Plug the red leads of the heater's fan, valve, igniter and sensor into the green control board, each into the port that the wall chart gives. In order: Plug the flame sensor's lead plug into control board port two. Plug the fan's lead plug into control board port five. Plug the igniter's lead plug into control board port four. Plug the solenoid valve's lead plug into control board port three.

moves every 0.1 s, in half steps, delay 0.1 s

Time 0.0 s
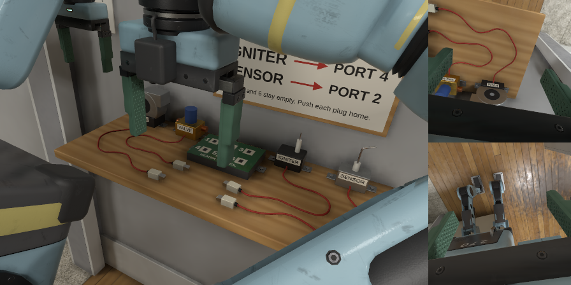C529 R493543328500600500587500450110e548515281 L433548421499600500413499550110e362515402

hold
B504500494
B513501479
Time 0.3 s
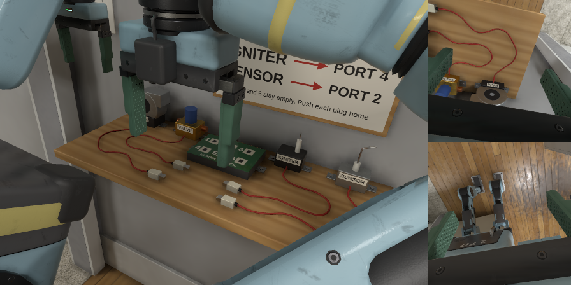C529 R493543328500600500587500450110e548515281 L433548421499600500414499550110e362515401

B524501461
B533501449
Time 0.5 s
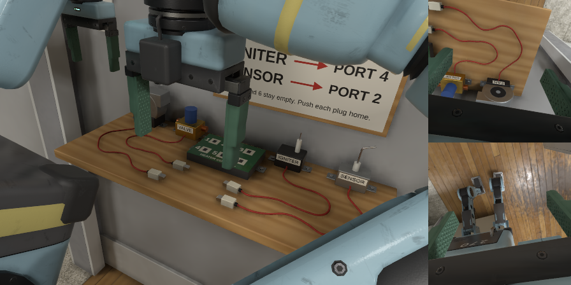C529 R495543327500600500585500447110e549515279 L440548422500600500416499554110e366515405

B535501446
B530501452
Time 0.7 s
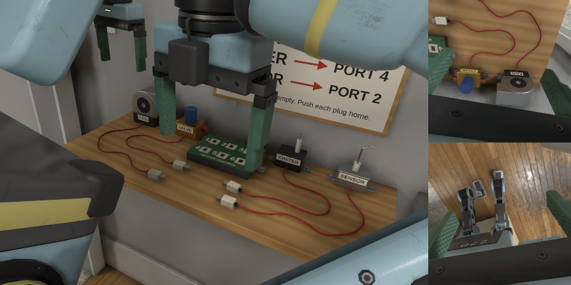C529 R503543328500600500580500440110e552515275 L455548427499600500420499560110e379515414

B520500467
hold
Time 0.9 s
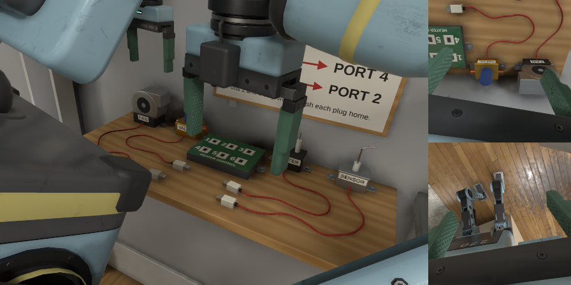C529 R509544327500600499576500435110e554515271 L469549430499600500425499566110e393515422

hold
hold
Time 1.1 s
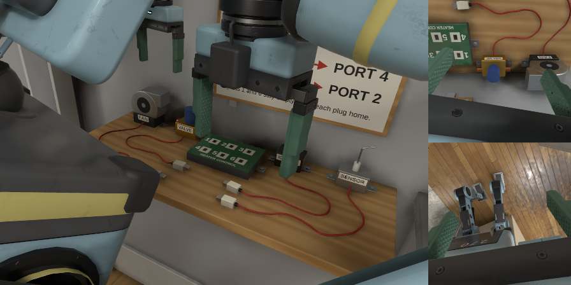C529 R511544327499600500575500434110e555515269 L471548430499600500425499566110e398515425

hold
hold
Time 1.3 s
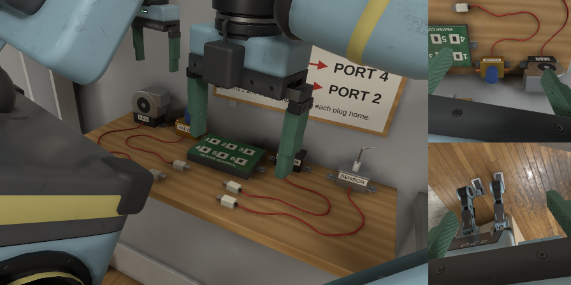C529 R509543326500600500575500434110e555515269 L470548429499600500425499566110e397515424

hold
hold
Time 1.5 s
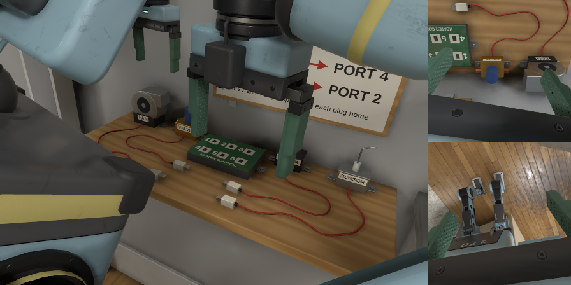C529 R510543326500600500575500434110e555515269 L470548429499600500425499566110e397515424

hold
hold
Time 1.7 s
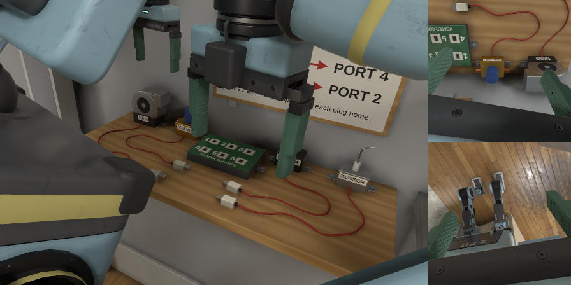C529 R510543326500600500575500434110e555515269 L470548429499600500425499566110e397515424

R502502504501500498500
R508514523509500494500
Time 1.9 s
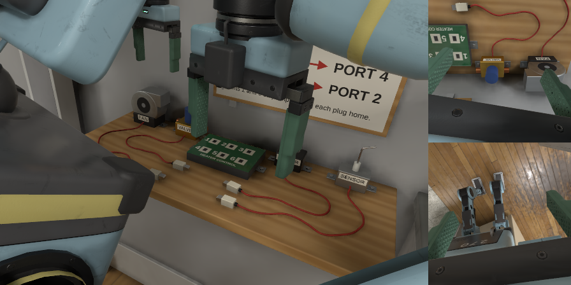C529 R510543326500600500575500434110e555515269 L470548429499600500425499566110e397515424

R514528545520500490500
R521540563528500486500
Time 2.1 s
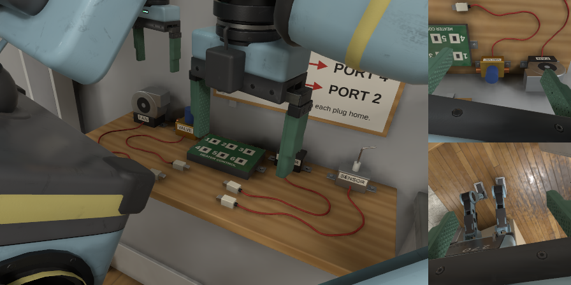C529 R511545330503600504575501434110e555515270 L470548429499600500425499566110e397515424

R523542569530500483500e507512508
R519536559526500485500
